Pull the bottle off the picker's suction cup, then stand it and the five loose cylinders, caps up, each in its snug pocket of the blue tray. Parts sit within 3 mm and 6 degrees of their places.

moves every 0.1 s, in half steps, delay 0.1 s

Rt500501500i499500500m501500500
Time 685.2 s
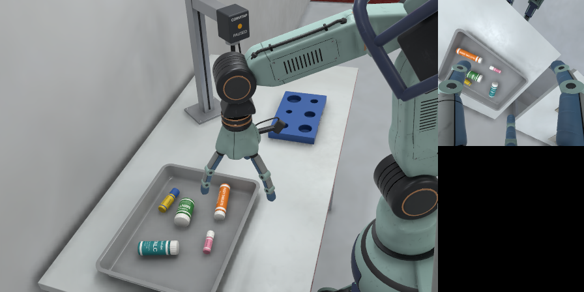C539 R502662427499600500478500402142t500418647i571541647m429541647e587587437

R498504518504504500500t500512500i490494500m510494500
R496510547508510501500
R492516573512516503500t500510499i491495499m509495499
R491520589516520505500t500507499i491495499m509495499
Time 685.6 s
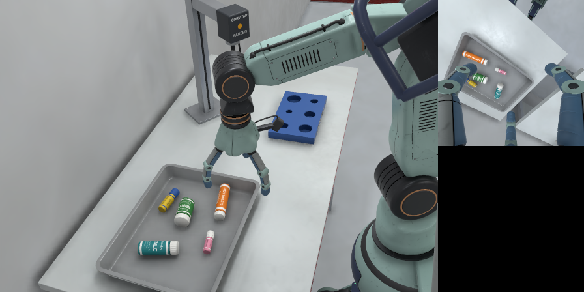C539 R501664434499600504473504404125t500429647i561535647m439535647e587587436

R490522599518522504500t500506500i490494500m510495500
R491522603519522506500t500505500i490494500m510494500
R493522603519522506500t500506500i489494500m511494500
R497522603519524506500t500507500i490494500m510494500
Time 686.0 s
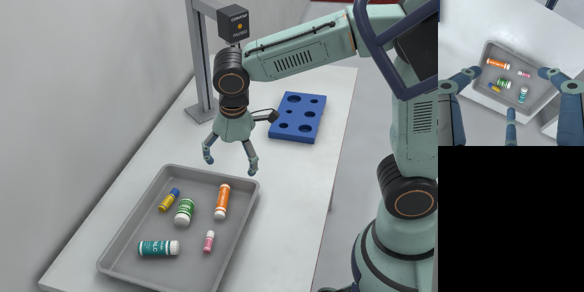C539 R499669459497598518456515411100t500438646i548528647m452528647e584588435

R497524603521524506500t500508500i490494500m510494500
R497524603521522506500t500509500i496497500m504497500
R499524604519520506500t500509500i496498500m504498500
R499524604519520506500t500509500i498499500m502499500
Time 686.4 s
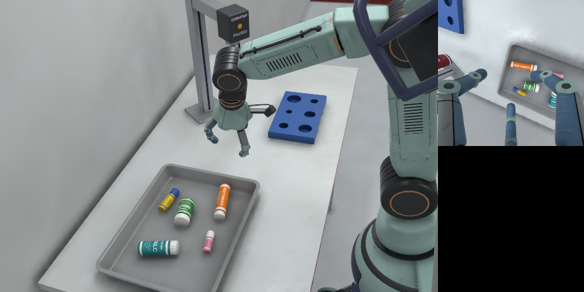C539 R498673478497595530443523421081t500447646i540523647m460523647e580588436

R501524604521522506500t500499500i497498500m503498500
R501524602521522506500t500508499i486492497m514492497
R501524602521522506500t500501500i499499500m501499500
R503524602519520508500t500512499i490495498m510494498
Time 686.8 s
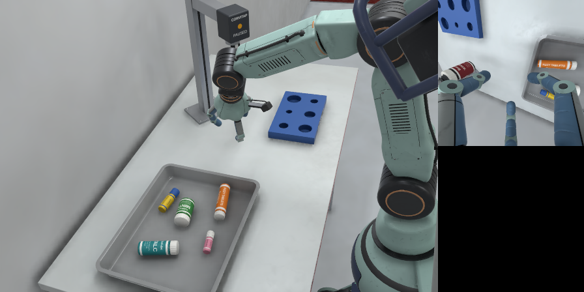C539 R499679504499590544428530437063t500455646i532518645m468518645e571591441

R505524604519520508500t500500501i507504501m493504501
R505522604519522510500
R507522602519522510500
R508520598517520511500
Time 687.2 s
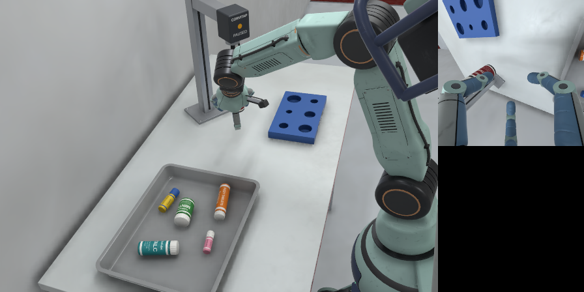C539 R500684527501584555418532453071t500456647i537521646m463522646e563594448

R509516584515516509500
R508514568513512507500
R504508542
R502504518504502502500
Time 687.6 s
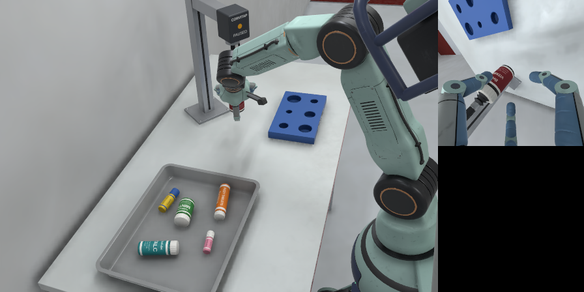C539 R502686541502580561412531463073t500456647i538522646m462522646e559597453

hold
hold
R500500502
R497504512504500502500
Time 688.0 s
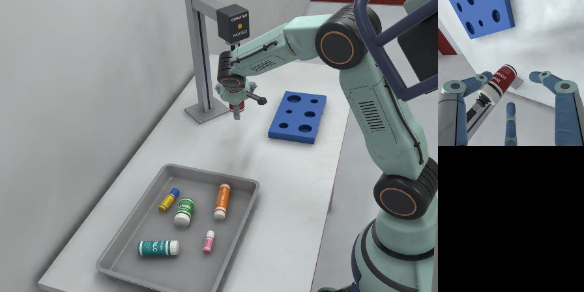C539 R502687542502579561412531464073t500456647i538522646m462522646e558597454

R496508526506500501500
R498512542
R500514552t500501499
R502512544t500505499i495497500m505497500
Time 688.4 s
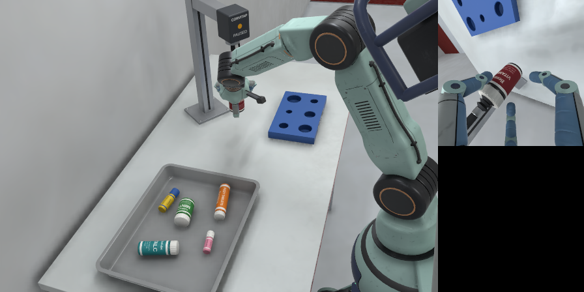C539 R501688549502577563412531465073t500456647i538522646m462522646e556599457

R501508530t500505500i496498500m504498500
R501504516t500504500i496498500m504498500
R501502508t500503500i497498500m503498500
Rt500503499i495497499m505497499
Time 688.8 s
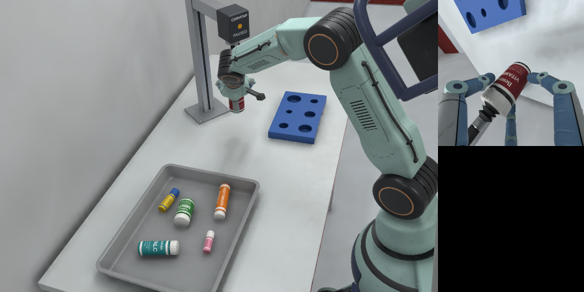C539 R502690555502577563412531465063t500461647i534520646m465520646e554602461

Rt500502500i498499500m502499500
Rt500499500i501500500m500500501
Rt500504501i497498501
hold
Rt500505500i496498500
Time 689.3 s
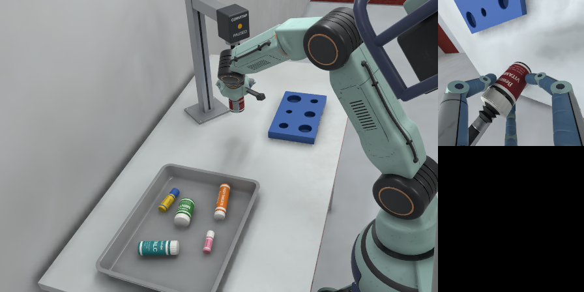C539 R502690555502577564412531465057t500464647i531518647m467519647e554602461

Rt500500499i495498500
Rt500504499i497498499m505497499
Rt500505499i496498499m506496498
hold
hold
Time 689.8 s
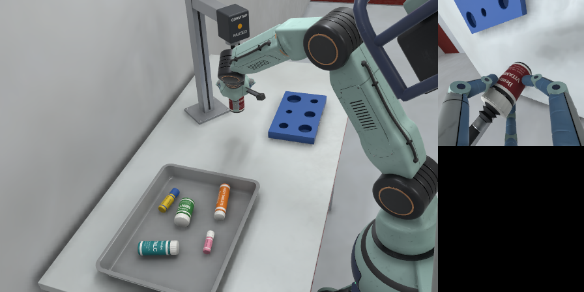C539 R502690555502577564412531465051t500466647i526515646m468519647e554602461

Rt500507498i496498498m507495498
R500504500t500513496i488493495m516490495
R500508500t500521493i479488490m525485490
R500514500t500523491i478487489m528483487
R500518498i483490491m526481487
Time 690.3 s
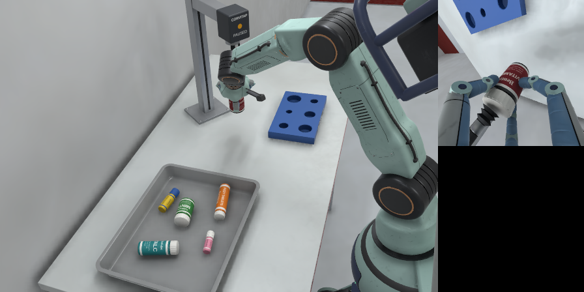C539 R502691555502577563412531465044t500468646i520511644m471520646e554602462

R500520500t500522491i484491492m525479487
R500520500m524478487
R500520500i484492492
hold
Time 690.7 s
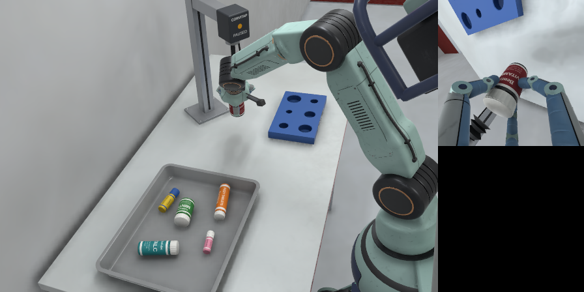C539 R502696555502577564412531465044t500469646i520511644m471520646e552603463

Rm524477486
hold
R500500500m523476487
R504504500
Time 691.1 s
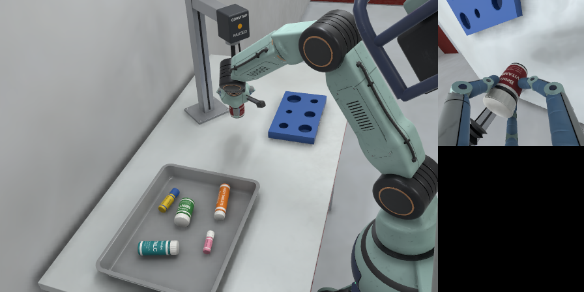C539 R502697555502577564412531465044t500469646i519511644m471520646e552604463

R522518494498504498500
R543532490494508499500i485492493m523476487
R566536500490512499500
R582534517488516499500i486493494
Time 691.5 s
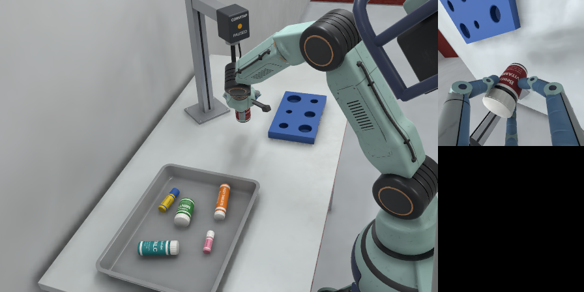C539 R510703554506580560410531468043t500468646i519511644m470519646e553603464

R586522539490518501500
R585508555492518503500
R576496566494518502500i487493494m523475487
R571492574494518502500
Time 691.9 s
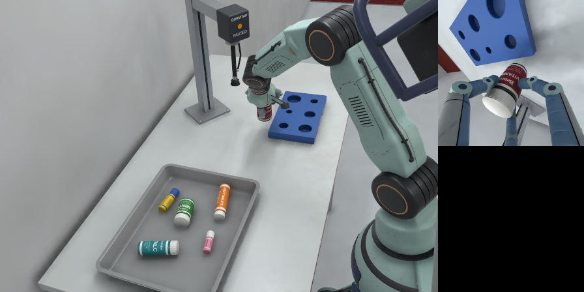C539 R527706563511583554407528477043t500468646i518511644m470519646e556604469

R565494581494518501500
R561496585494518501500i489493494
R559502585494518502500
R557508583494518502500i490494495m524476486
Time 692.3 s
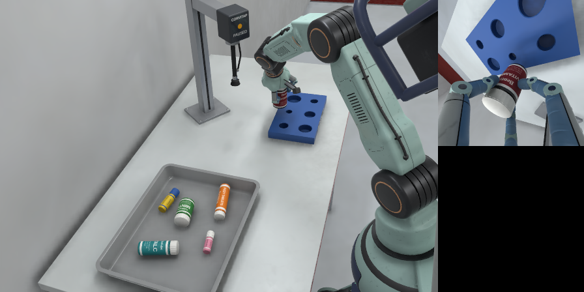C539 R541704581517586548404525489043t500468646i518512644m469518647e559608480

R555512582494518504500
R550518574494516504500
R543522559496512504500
R532522541498508502500i491494496m524475486
